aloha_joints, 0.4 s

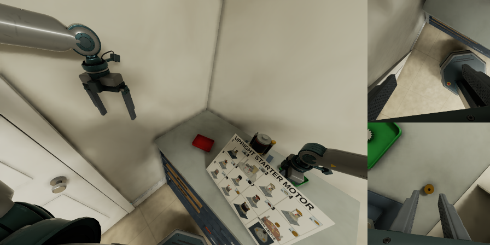R joints 86 64 -117 109 -103 61 -20, 505 -414 938, 0 1 -100, -93 36 0, 38. L joints -23 127 27 120 120 -73 42, 469 371 1290, 0 0 -100, 0 -100 0, 128. Torso joints 879. Base. Camera 136 17 1610, 72 16 -68, 21 -98 0
[-0.404, 2.225, 0.479, 2.101, 2.092, -1.271, 0.739, 1.00, 1.504, 1.118, -2.049, 1.897, -1.793, 1.066, -0.355, 0.30, 0.879, 0.000, 0.000, 0.000]

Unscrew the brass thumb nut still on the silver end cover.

[-0.405, 2.225, 0.479, 2.100, 2.092, -1.270, 0.738, 1.00, 1.636, 1.165, -1.998, 1.965, -1.694, 1.215, -0.306, 0.30, 0.879, 0.000, 0.000, 0.000]
